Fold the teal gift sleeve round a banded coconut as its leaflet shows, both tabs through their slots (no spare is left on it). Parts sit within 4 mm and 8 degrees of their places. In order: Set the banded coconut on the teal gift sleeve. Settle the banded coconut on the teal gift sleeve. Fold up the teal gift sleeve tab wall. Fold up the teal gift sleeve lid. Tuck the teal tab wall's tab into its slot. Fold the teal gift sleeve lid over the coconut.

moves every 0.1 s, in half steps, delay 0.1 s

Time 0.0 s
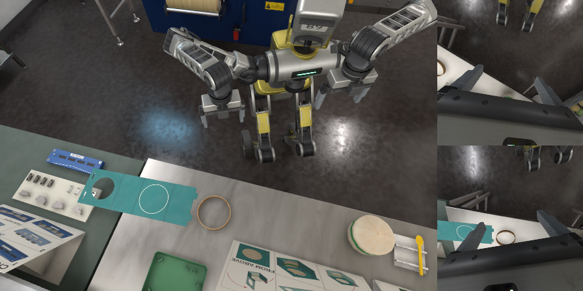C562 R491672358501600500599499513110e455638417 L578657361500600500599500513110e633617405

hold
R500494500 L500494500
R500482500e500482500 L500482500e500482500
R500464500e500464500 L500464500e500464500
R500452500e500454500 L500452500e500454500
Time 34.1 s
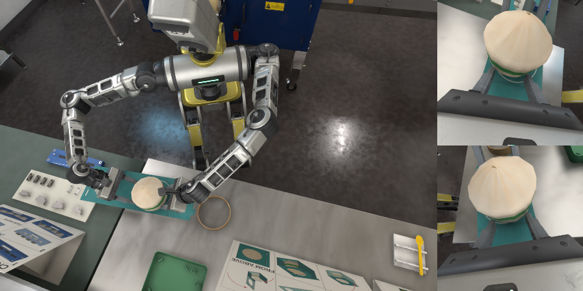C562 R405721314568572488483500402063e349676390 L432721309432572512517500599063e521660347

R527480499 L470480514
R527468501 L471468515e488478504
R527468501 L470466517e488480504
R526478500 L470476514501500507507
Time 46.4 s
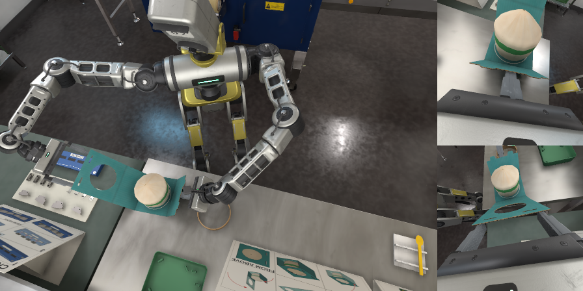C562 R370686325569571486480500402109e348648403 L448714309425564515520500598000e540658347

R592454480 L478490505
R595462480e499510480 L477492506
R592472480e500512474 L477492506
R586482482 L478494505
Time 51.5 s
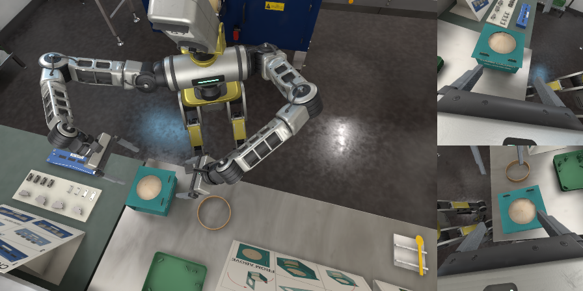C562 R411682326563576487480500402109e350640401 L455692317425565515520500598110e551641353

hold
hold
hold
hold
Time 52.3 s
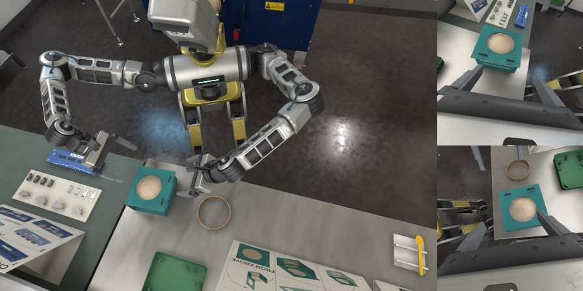C562 R411682327563577487480500402109e350640401 L455691318425564515520500598110e551641353

hold
hold
hold
hold
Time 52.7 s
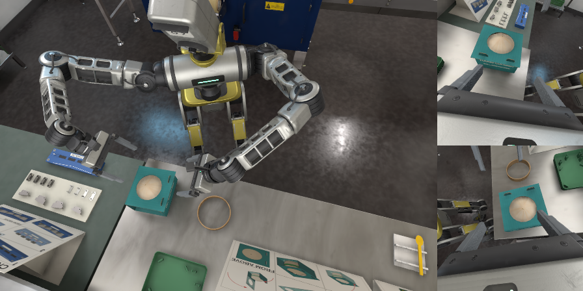C562 R411682327563577487480500402109e350640401 L455691318425564515520500598110e551641353

done
